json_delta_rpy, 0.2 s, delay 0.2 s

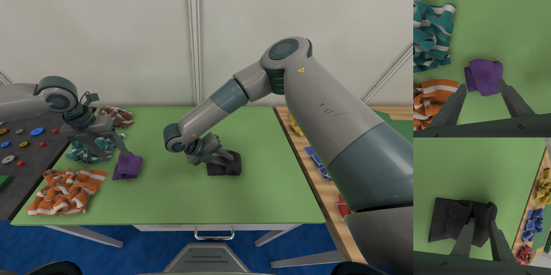R 482 -81 844, 18 -67 -72, 18 -70 70, 30. L 464 342 905, 2 -8 -100, 14 -99 8, 70. Base. Head 0 48. Camera 134 3 1371, 67 0 -75, 0 -100 0

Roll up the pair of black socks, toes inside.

{"right": {"position": {"x": -2.3, "y": 8.7, "z": 2.6}, "rotation": {"roll": 1.4, "pitch": 0.2, "yaw": 0.0}}}
